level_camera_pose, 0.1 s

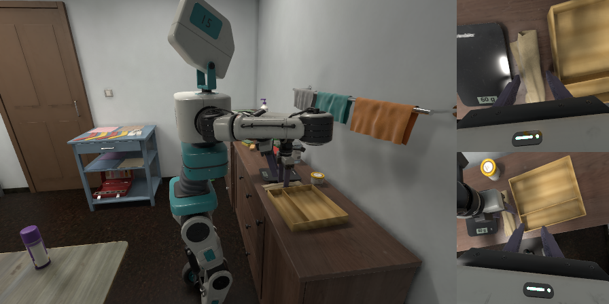R 201 416 876, 32 94 9, -22 17 -96, 46. L 279 561 1017, -1 100 0, 13 0 -99, 70. Base. Camera 588, -1 35 94, 100 2 0
R550604469532594509478517404046 L570640504499600500513500401070 B500500500

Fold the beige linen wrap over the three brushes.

L570642504
